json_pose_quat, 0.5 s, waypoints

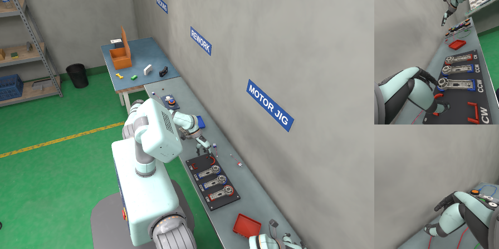R 490 -332 161, 68 40 -62, 51 -86 0, 23, tips 13 15 104, 13 64 105, 6 36 62. L 374 212 93, -13 -23 -97, -67 74 -9, 29, tips 12 -11 104, 13 -68 105, 6 -36 63. Base. Camera -9 -459 1080, 28 66 -70, 92 -39 0
{"right": {"position": [0.490, -0.332, 0.161], "rotation": [0.114, -0.868, -0.236, -0.422], "gripper": 0.023, "thumb": [0.013, 0.015, 0.104], "index": [0.013, 0.064, 0.105], "middle": [0.006, 0.036, 0.062]}, "left": {"position": [0.374, 0.212, 0.093], "rotation": [0.101, 0.353, -0.926, 0.085], "gripper": 0.029, "thumb": [0.012, -0.011, 0.104], "index": [0.013, -0.068, 0.105], "middle": [0.006, -0.036, 0.063]}, "base": [0.000, 0.000, 0.000]}

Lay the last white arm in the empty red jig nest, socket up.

{"right": {"rotation": [0.114, -0.868, -0.235, -0.422], "index": [0.013, 0.063, 0.105]}, "left": {"position": [0.372, 0.352, 0.095], "rotation": [0.236, 0.555, -0.773, 0.197]}, "base": [0.000, -0.001, 0.000]}
